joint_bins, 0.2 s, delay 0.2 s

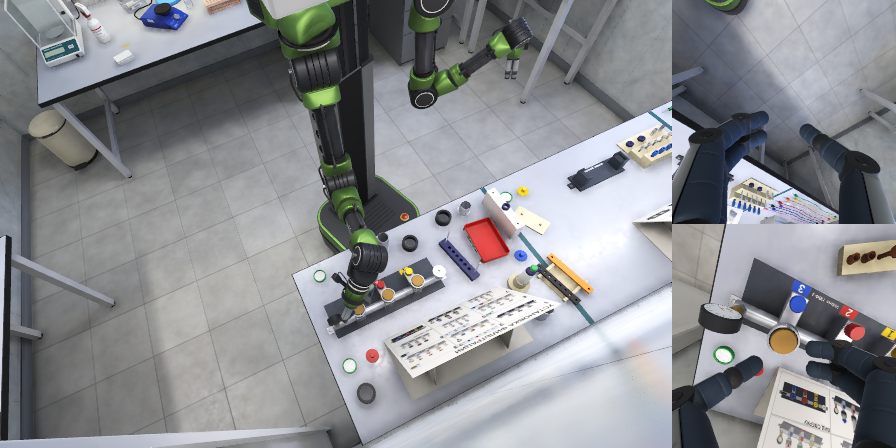R joints 26 14 101 -30 -86 -135, 503 -493 129, 0 -1 -100, -22 97 -1, 41, tips 0 -29 129, 12 29 131, -12 29 131. L joints 51 -4 135 -40 -99 -125, 252 552 207, 9 18 -98, -51 86 11, 34, tips 0 26 145, 12 -25 146, -12 -25 146. Torso joints 658. Base. Camera 771 -664 1218, -42 25 -87, 66 75 -10

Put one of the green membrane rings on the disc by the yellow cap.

128 128 128 128 128 128 83 128 128 128 128 128 128 128 128 128 128 128 128 128 128 128 69 128 128 128 128 128 128 128 128 128 128 128 128 128
